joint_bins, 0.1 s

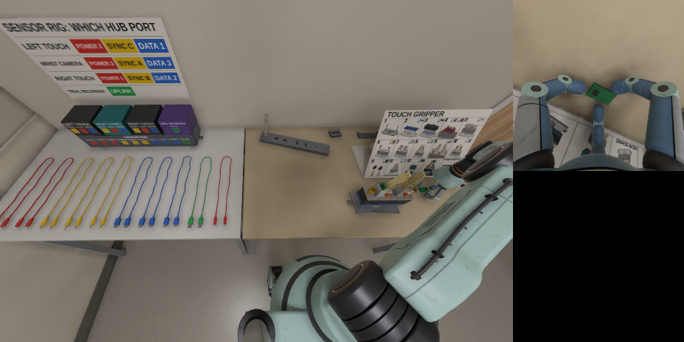R joints 54 66 56 4 56 -154, 377 -545 2, 0 1 -100, -13 99 1, 40, tips 0 -28 133, 24 14 133, -24 14 133. Torso joints 318. Base. Head 0 58. Camera 37 210 705, 53 0 -85, 0 -100 0

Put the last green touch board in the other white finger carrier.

128 128 128 128 128 128 72 128 128 128 128 128 128 128 128 128 128 128 128 128 128 128
